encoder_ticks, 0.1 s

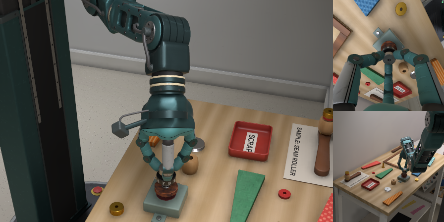R joints 31 23 78 -19 -66 -150, 486 -279 90, -1 1 -100, -53 85 1, 19, tips 0 -17 152, 17 10 152, -15 9 151. Torso joints 835. Base. Camera 853 -910 707, -42 72 -56, 86 50 0
2397,2310,2930,1832,1301,340,19,0,-17,152,17,10,152,-15,9,151,835,0,0,2048

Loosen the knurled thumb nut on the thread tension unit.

2427,2290,2966,1977,1338,111,15,0,10,135,-17,-10,124,17,-9,127,835,0,0,2048
